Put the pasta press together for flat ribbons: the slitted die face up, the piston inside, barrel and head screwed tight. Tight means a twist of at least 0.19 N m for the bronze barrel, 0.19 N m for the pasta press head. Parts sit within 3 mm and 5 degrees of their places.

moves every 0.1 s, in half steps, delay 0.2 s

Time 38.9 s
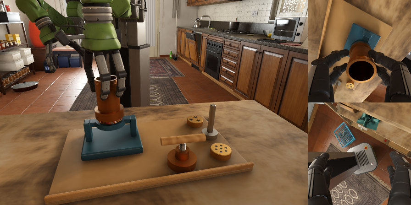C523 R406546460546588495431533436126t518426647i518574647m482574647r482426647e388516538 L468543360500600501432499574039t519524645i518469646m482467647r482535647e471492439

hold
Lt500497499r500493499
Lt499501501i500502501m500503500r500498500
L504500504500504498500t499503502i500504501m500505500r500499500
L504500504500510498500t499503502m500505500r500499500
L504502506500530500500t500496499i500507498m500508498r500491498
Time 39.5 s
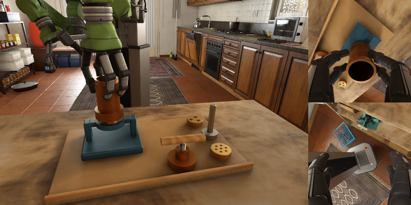C523 R406546460546588495431533436126t518426647i518574647m482574647r482426647e388516538 L468543360500600500428500570039t519525645i518470646m482468647r482535647e471492440

L502502506500556500500t500482494i500523492m500524492r500472493
L502502508500584498500t500472488i500536483m500536483r500457484
L504500506500606498500t499475490i500528487m500533486r500460486
L506500504500614500500t499480492i500517492m500528489r500466489
L508500502500616500500t499484495i500512496m500522493r500472493
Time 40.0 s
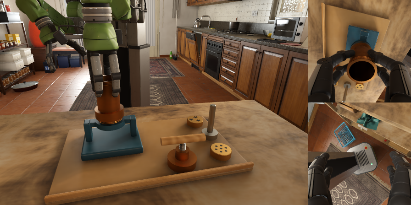C523 R406546460547588495431533436126t518426647i518574647m482574647r482426647e388516538 L467543361500600500471500596025t520524645i518483643m482474645r482534646e471494440

L510500500498618500500t499487496i500508497m500518494r500475494
L512500498498616500500t499488497m500516495r500478495
L512500496498616498500t499490497i500506498m500514496r500480496
L510500494498616498500i500506498m500513496r500481496
L508502494500616500500t498492498i500505499m500513497r500483497
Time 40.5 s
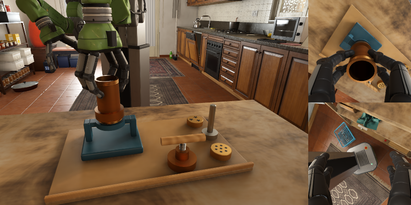C523 R406546461547588495431533436126t518426647i518574647m482574647r482426647e388516538 L467543362499600500570500571027t520524646i518481644m482474646r482534646e471499439

L508504494500616500500t498493498i500505499m500512497r500484497e502508476
L504504494498616500500i500505499r500486497e502506478
L502506494498616500500i500505499m500512497e502506480
L498504494498616500500t499495499i500505499
L496504494498616500500r500488497e500502480
